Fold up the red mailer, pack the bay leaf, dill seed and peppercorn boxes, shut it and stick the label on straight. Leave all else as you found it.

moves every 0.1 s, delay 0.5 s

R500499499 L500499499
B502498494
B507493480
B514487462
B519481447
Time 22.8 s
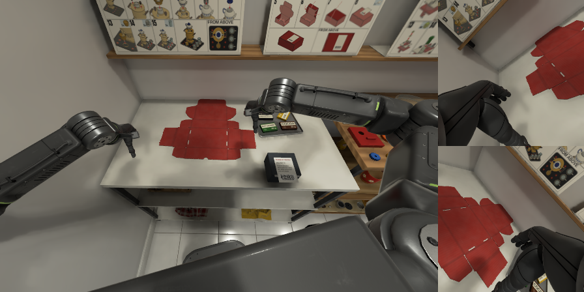C553 R531606358500600500477500597080t513490603i518589604m503590605r489590602l476588586e605558302 L423613336500600500523500403080t513510603i518411604m503410605r489410602l476412586e381575254 E486553

B522478439
B522477438
B519480445
B514485459
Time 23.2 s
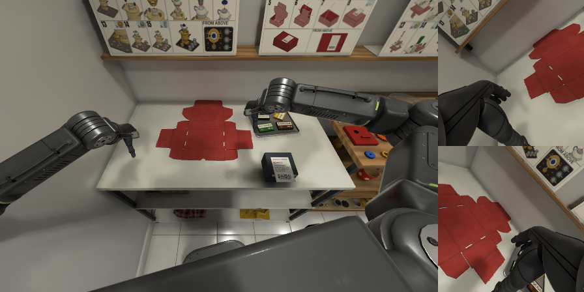C552 R531605359501600500477500597080t513490603i518589604m503590605r489590602l476588586e606558303 L424613337501600500523500403080t513510603i518411604m503410605r489410602l476412586e382575256 E487553

B508493478
hold
hold
hold
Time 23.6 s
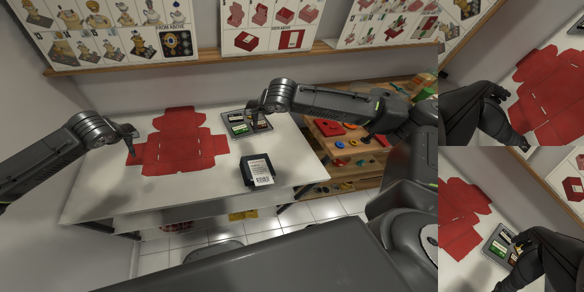C553 R531606358500600500477500597080t513490603i518589604m503590605r489590602l476588586e604558300 L423613336500600499523500403080t513510603i518411604m503410605r489410602l476412586e380575253 E486553

hold
hold
hold
hold
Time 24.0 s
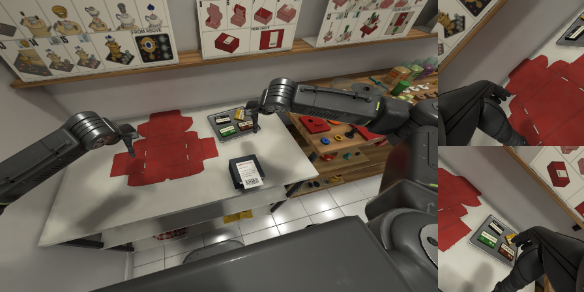C553 R530606358500600500477500597080t513490603i518589604m503590605r489590602l476588586e605558302 L423613336500600500523500403080t513510603i518411604m503410605r489410602l476412586e381575254 E486553

hold
E504500
E524502
E554504
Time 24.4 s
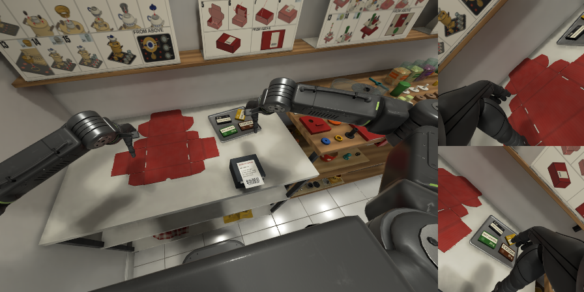C553 R531606358500600500477500597080t513490603i518589604m503590605r489590602l476588586e604558301 L423613336500600500523500403080t513510603i518411604m503410605r489410602l476412586e380575254 E486553

E586506
E603507
E600507
E576505
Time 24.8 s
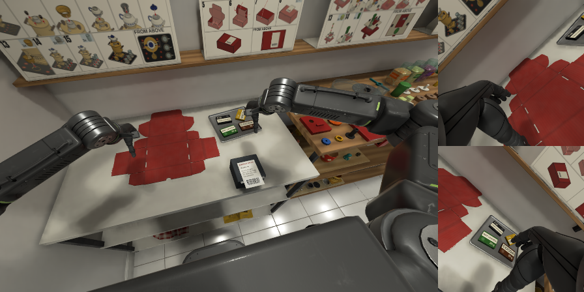C553 R533606357500600500479500598080t513490603i518589604m503590605r489590602l476588586e606558300 L425613338500600500521500402080t513510603i518411604m503410605r489410602l476412586e381575257 E488553

hold
hold
hold
hold
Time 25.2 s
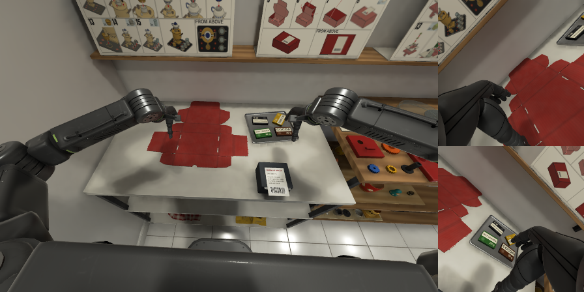C554 R577605337500600500516500599080t513490603i518589604m503590605r489590602l476588586e624558256 L469612358500600500484500401080t513510603i518411604m503410605r489410602l476412586e399575299 E509554

hold
hold
hold
Lm500501500
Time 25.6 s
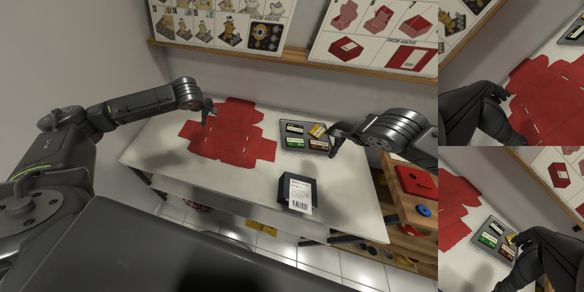C555 R592605324500600500531500595080t513490603i518589604m503590605r489590602l476588586e626557237 L489612362500600500469500405080t513510603i518411604m503410605r489410602l476412586e410574314 E518555

Li499500500m500513500r500507501l500501501
Li497500500m500540488r500532497l501517506
Li496500500m501547471r501553476l505544499
Li496500500m502537460r502547460l506553476
Lm502516468r502525458l504537460
Lr501505475
Ll500499485
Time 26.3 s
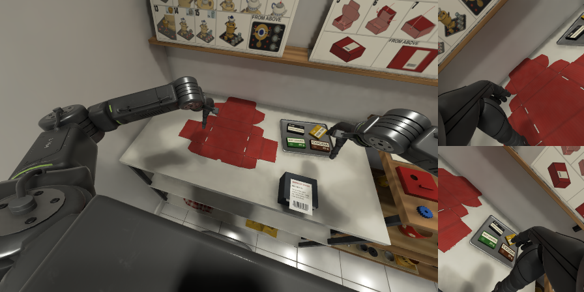C555 R592605324500600500531500595080t513490603i518589604m503590605r489590602l476588586e626557237 L489612362500600500469500405079t513510603i517411604m503426604r489420603l477416588e410574314 E518555

Lr500500496l501499496
Rm500499500 Lr500500498
Ri498500500m500487500r500493501l500499501 Ll500500498
Ri497500500m500460488r500468497l501483506
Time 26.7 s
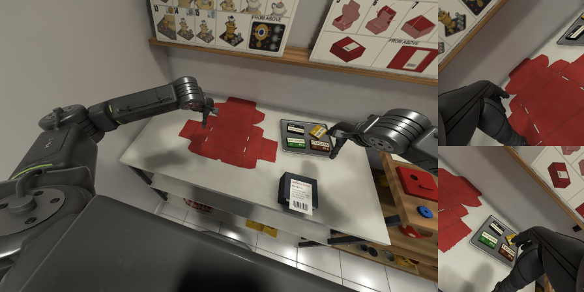C555 R592605324500600500531500595080t513490603i518589604m503590605r489590602l476588586e626557237 L489612362500600500469500405060t513511603i513412604m505463564r492467559l482468555e410574314 E518555

Ri496500500m501453471r501447476l505456499 Ll500500499
Ri497500500m502463460r502454458l506447476
Rm502484468r502475461l504463460
Ri499500500r500496477l501487466
Rr500499493l500501485
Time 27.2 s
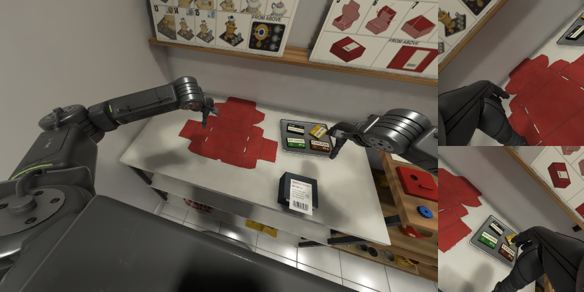C555 R592605324500600500531500595080t513490603i517589604m503582605r489586603l476587586e626557237 L489612362500600500469500405060t513511603i513412604m505463563r492466555l482467551e410574314 E518555

Rr500500495l501501495
R497502502t500505501i500495501 L498502502t500495501i500506501
R494507507t500509500i500490499 L495507508499501500500t500491500i500511495e498494501
R487516517499499500500t500512496i500489496l500500499 L489516518t500488495i500512491e498493501
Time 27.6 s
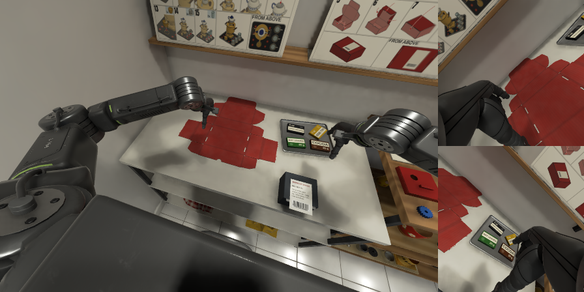C555 R592605324500600500531500595061t513490603i513589604m505537565r491534563l482531560e626557237 L489612362500600500469500405060t513511603i513412604m505463563r492466555l482467550e410574314 E518555

R479526529498498501500t500513489i500488489 L482526531498502501500t500487489i500509489
R472534539497498501500t500512487i500489488 L475535541497503501500t500488487i500507489
R467540545497498501500t500508493i500495495 L471540548497504501500t500494492i500503494
R464543547497498501500t500508499i500493499m500500499r500500498l500500499 L469544551497504501500t500496495i500504496
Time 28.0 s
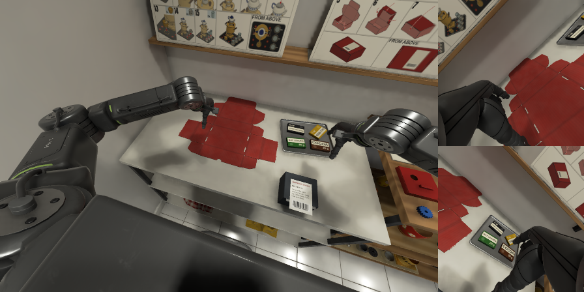C555 R592605324500600500531500595057t513492604i513586605m505537563r491534556l482533551e626558238 L489612362500600500469500405056t513508604i513416606m505463563r492466555l482467550e410574314 E518555

R463544548498497500500t500499499i500500498m500499500r500500499l500499500 L468545552497504501500t500497500i500503500
R463545549498497500500t500502499i500498499l501500500e458523554 L469545551497504502500t500489498i501511497m500500498r500500498l500500498
R463545549498497501500t501512496i502489496m500500498r500501499l500500499e453522552 L470546551497504502500t500497500i500503500m500501500r499500500l500500499
R464546549498497501500t500501499i500499499m500501500r500500501l500500501 L474548546498504501500t500501499i500498500r500500501l501500500
